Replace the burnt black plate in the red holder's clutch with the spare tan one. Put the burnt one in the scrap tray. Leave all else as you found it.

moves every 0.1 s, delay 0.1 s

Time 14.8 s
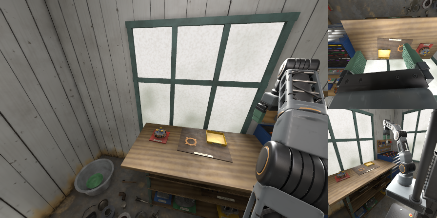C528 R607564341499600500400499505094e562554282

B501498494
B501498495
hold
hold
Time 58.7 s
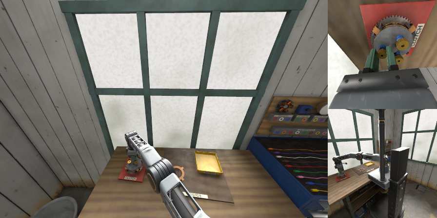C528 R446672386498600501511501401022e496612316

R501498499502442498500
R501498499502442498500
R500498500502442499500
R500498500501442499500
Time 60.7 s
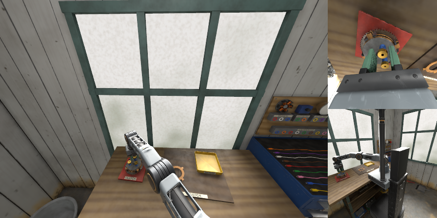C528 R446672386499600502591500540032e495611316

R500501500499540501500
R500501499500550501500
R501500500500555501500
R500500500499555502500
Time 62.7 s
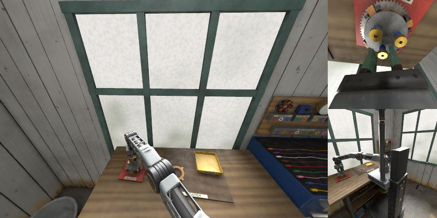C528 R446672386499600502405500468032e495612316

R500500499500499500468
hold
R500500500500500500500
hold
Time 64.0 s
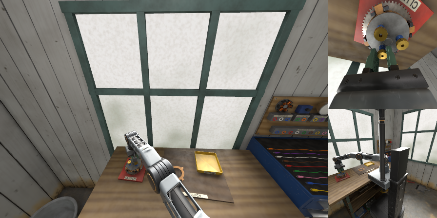C528 R446672386498600502417500444022e495611317

R500499500501445498500
R500499500502444498500
R500499500502445498500
R500499500502445499500
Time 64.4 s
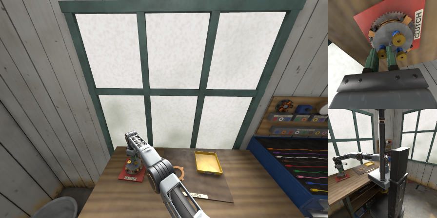C528 R446672386498600501480501402022e495612316

R500499499502444499500
R500499499502444499500
R500499499502444498500
R500499499501445498500
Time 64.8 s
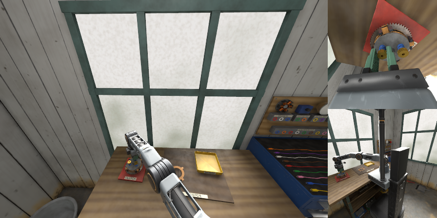C528 R446672386498600501557502418022e495611316

R500499499501445498500
R500499499501445499500
R500499499501444499500
R500499499500450499500
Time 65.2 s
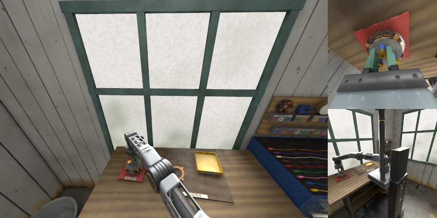C528 R446672386499600502599502483022e495611316

R500499499500461499500
R500499499500475499500
hold
R500500499500497500500
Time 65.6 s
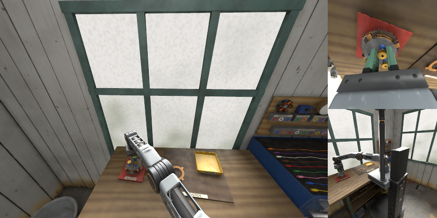C528 R446672386499600502592500539022e495612316

hold
hold
hold
R501492499
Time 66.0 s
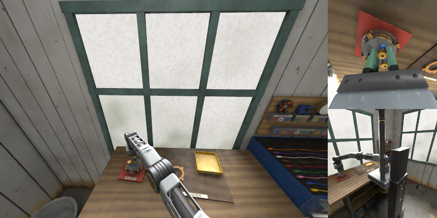C528 R446672386499600502591500542022e495611316

R501483499499502500500
R504476498499511500500
R509476497498522499500
R515485494498538499500
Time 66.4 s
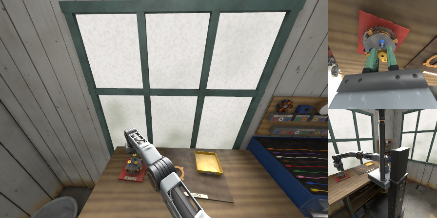C528 R447665385499600501595501532022e496608316

R520497491499551500500
R522506489500558500500
R523509489500561500500
R523511490499561500500
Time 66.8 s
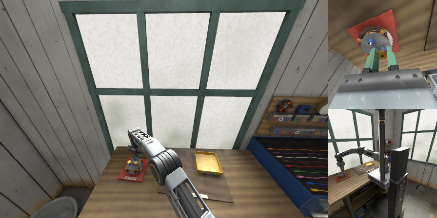C528 R455664381500600500592500461022e500594314

R523513490499561500500
R522515490500561500500
R522517490500561500500
R523520489500561500500
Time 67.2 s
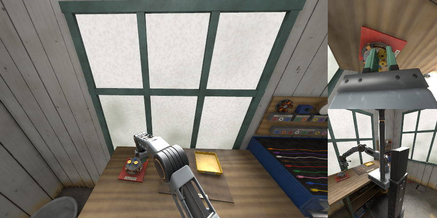C528 R464670377500600500528500404022e504585312

R523523489500561501500
R523526490500561501500
R521529491500558500500
R516533493499544500500
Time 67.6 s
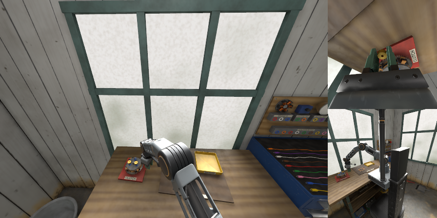C528 R474680373499600500444500417022e508582311

R510532495500527500500
R505524498500513500500
R502515499
R500506500
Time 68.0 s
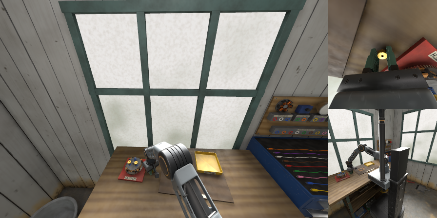C528 R478692371500600500419500442022e508587314

hold
hold
R500502500500500500510
hold
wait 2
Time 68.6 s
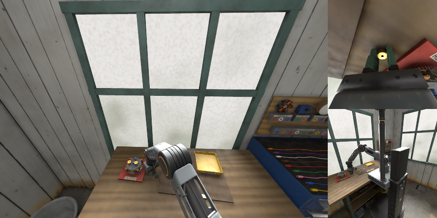C528 R478693371500600501419500442026e508587315

hold
hold
hold
hold
R499491500
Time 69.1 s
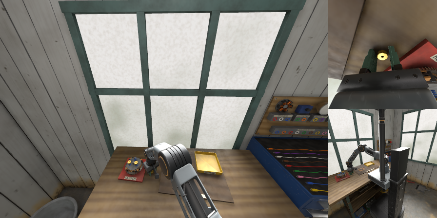C528 R478693371500600500419500442032e508587315

R498482500500504500500
R492469501500518500500
R484461502500534500500
R477460503500548501500
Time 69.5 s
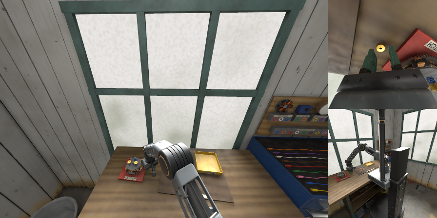C528 R474681371500600501407500464032e508582311

R473466503499556501500
R472473503499560501500
R472479503500561500500
R472484503500561500500
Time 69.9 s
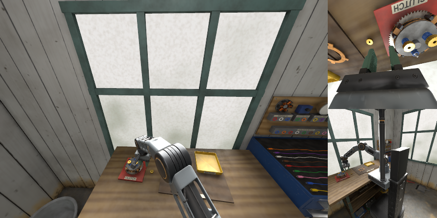C528 R464670373500600500406500535032e505581309

R471487504500561501500
R472490504500561501500
R472492503500560501500
R472493503500561501500
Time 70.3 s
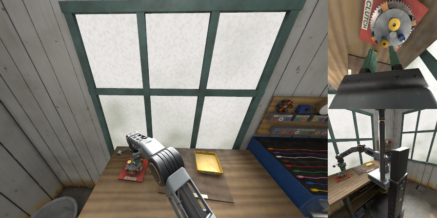C528 R452665374500600500467500594032e500586309

R472495504500560501500
R474501504500555501500
R478509503500547500500
R486514501500531500500
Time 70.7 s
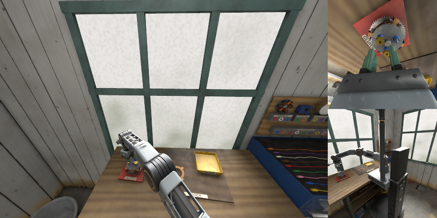C528 R441664376500600500546500589032e494597311

R494515501500514500500
R499509501500504501500
hold
hold
